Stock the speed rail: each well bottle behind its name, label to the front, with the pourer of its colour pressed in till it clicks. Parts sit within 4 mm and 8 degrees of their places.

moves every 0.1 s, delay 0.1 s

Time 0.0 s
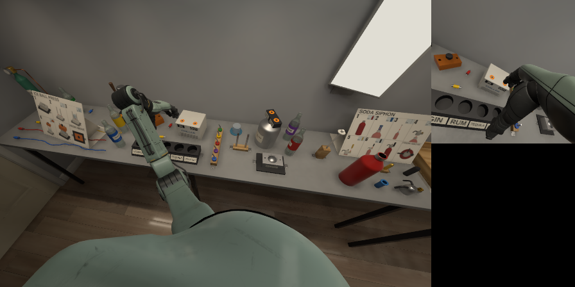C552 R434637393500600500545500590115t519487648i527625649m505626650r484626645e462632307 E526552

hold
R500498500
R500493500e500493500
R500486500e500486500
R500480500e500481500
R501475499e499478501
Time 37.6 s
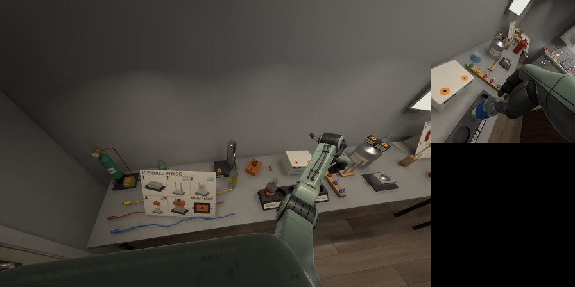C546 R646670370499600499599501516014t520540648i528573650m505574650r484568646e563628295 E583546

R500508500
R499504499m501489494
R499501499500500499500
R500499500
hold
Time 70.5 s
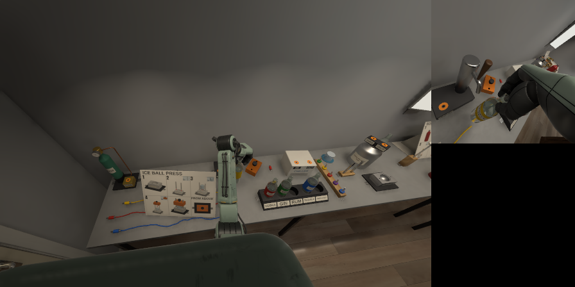C546 R534672384500600500579500562015t520539648i527572650m504573650r484566646e512653285 E583546

R528480498500483500500
R528482498500483500500
R528483499500482500500
R527484501500482500500
R526484502500483500500
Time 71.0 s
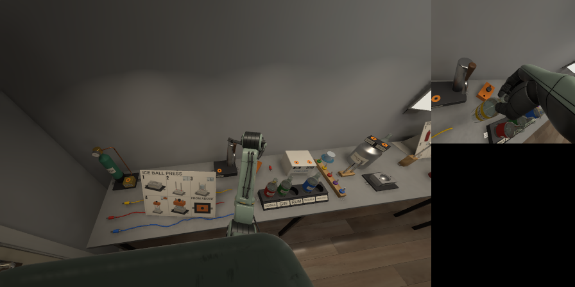C546 R550661383500600500553500585015t520538648i527572650m504572650r484565646e523652285 E583546

R524485502500483500500
R523485502500483500500
R522485503500483501500
R522485504501482501500
R522485504501482500500t501526491
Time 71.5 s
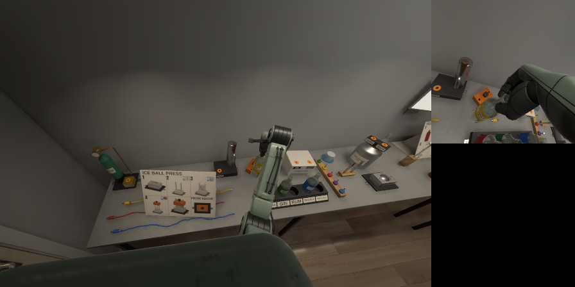C546 R563654385500600499521501598015t520538648i527572650m504572650r484565646e535647290 E583546

R522486503500483500500
R520487502500485500500
R518488502500488500500
R514490501500490500500
R510492501501492500500
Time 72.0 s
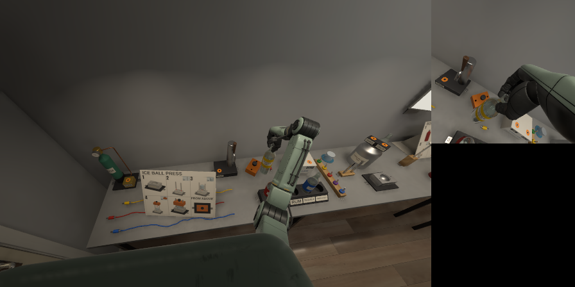C546 R574648387500600499490501600015t519538648i527572650m504572650r484565646e547638295 E583546

R505494500
hold
hold
hold
hold
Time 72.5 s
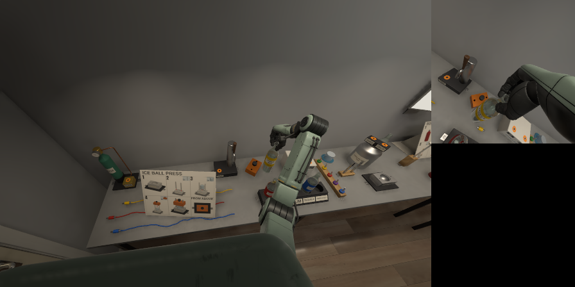C546 R577646387500600500483500599015t519538648i527572650m504572650r484565646e550635296 E583546

hold
R499499500
hold
hold
hold
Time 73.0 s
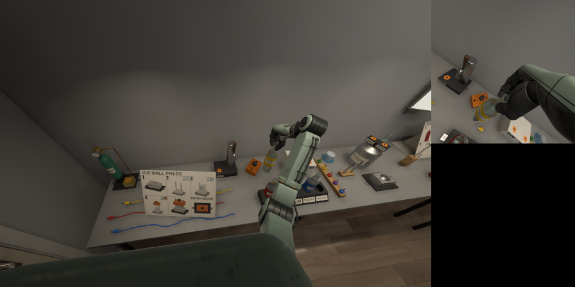C546 R577646387500600500483500599015t519538648i527572650m504572650r484565646e550636296 E583546

B502500500
B509500500
Rt501525491 B519500500
B529500500
B538500500
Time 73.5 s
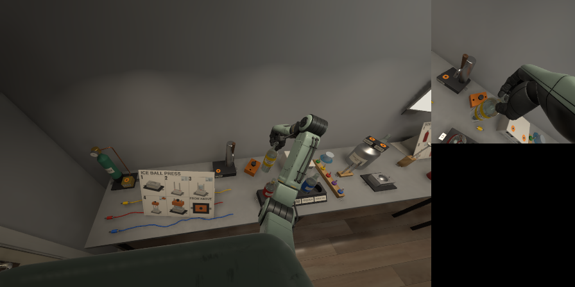C546 R578646387501600500483500599015t519538648i527572650m504572650r484565646e553636296 E583546

B545500500
B550500499
B555500499
B558500499
B558500500
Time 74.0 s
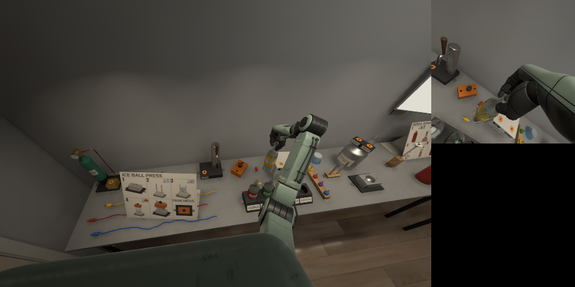C546 R577646387500600500483500599015t519538648i527572650m504572651r484565646e553636296 E583546

B557500500
B555500499
B550500499
B543500500
B536500500
